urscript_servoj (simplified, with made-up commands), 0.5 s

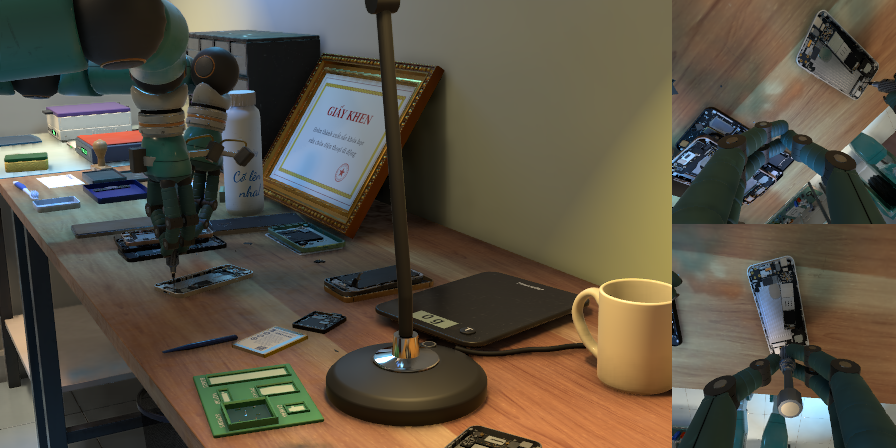R joints 116 52 -89 101 95 -77 155, 499 -83 67, 0 0 -100, 15 -99 0, 4, tips 0 -11 144, 12 10 146, -12 11 146. L joints 103 33 -65 59 -84 96 -90, 564 47 53, -28 -13 -95, -70 -65 29, 0, tips 0 5 145, 12 -3 147, -12 -5 146. Torso joints 382. Base. Camera 172 -1256 391, 43 87 -25, 90 -45 -2
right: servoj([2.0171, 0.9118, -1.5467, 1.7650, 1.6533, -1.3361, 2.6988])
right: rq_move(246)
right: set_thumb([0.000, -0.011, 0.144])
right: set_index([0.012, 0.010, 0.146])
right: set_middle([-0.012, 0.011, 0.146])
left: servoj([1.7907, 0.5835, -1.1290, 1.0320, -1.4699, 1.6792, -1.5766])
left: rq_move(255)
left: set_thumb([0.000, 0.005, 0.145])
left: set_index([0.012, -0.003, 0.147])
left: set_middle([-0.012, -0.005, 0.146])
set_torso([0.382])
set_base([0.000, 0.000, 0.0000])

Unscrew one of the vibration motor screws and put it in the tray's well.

right: servoj([2.0097, 0.9079, -1.5495, 1.7615, 1.6465, -1.3307, 2.6984])
right: rq_move(255)
right: set_thumb([0.000, 0.009, 0.134])
right: set_index([0.012, -0.006, 0.138])
right: set_middle([-0.012, -0.008, 0.137])
left: servoj([1.7908, 0.5825, -1.1292, 1.0295, -1.4700, 1.6793, -1.5780])
left: set_thumb([0.000, 0.003, 0.144])
left: set_index([0.012, -0.001, 0.146])
left: set_middle([-0.012, -0.004, 0.145])
